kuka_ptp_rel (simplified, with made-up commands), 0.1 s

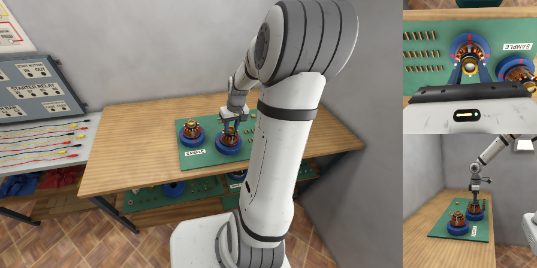R joints 11 17 118 0 45 164, 494 -85 133, 0 0 -100, -8 100 0, 35. Torso joints 451. Base. Camera 1 136 680, 66 -11 -74, -17 -99 0

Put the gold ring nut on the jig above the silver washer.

PTP_REL {A1 -0.03, A2 0.02, A3 -0.03, A4 -0.04, A5 0.06, A6 0.18}
GRIP(45.0)
